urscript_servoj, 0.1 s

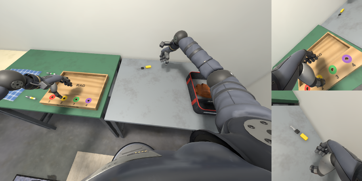R joints 59 43 -45 64 57 -74 6, 658 -390 111, -21 -1 -98, 98 5 -21, 45, tips 15 17 124, 21 76 125, 4 77 126, -13 77 122, -27 79 109. L joints 75 70 -82 110 73 -51 17, 532 288 151, -2 0 -100, -90 44 2, 70, tips 15 -5 125, 21 -89 125, 4 -89 125, -12 -90 121, -28 -91 109. Torso joints 705. Head -15 55. Camera 119 -19 606, 55 -15 -82, -26 -97 0
servoj([1.0235, 0.7484, -0.7779, 1.1096, 0.9918, -1.2953, 0.1087]) # right
rq_move(136) # right
set_thumb([0.015, 0.017, 0.124]) # right
set_index([0.021, 0.076, 0.125]) # right
set_middle([0.004, 0.077, 0.126]) # right
set_ring([-0.013, 0.077, 0.122]) # right
set_little([-0.027, 0.079, 0.109]) # right
servoj([1.3027, 1.2232, -1.4311, 1.9124, 1.2792, -0.8843, 0.2968]) # left
rq_move(70) # left
set_thumb([0.015, -0.005, 0.125]) # left
set_index([0.021, -0.089, 0.125]) # left
set_middle([0.004, -0.089, 0.125]) # left
set_ring([-0.012, -0.090, 0.121]) # left
set_little([-0.028, -0.091, 0.109]) # left
set_torso([0.705])
set_head([-0.2588, 0.9595])

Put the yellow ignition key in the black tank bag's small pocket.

servoj([1.0410, 0.6802, -0.7880, 1.0831, 0.9192, -1.2376, 0.1841]) # right
set_middle([0.004, 0.076, 0.125]) # right
set_ring([-0.013, 0.078, 0.122]) # right
servoj([1.3024, 1.2232, -1.4312, 1.9109, 1.2803, -0.8836, 0.2952]) # left
set_ring([-0.012, -0.089, 0.121]) # left
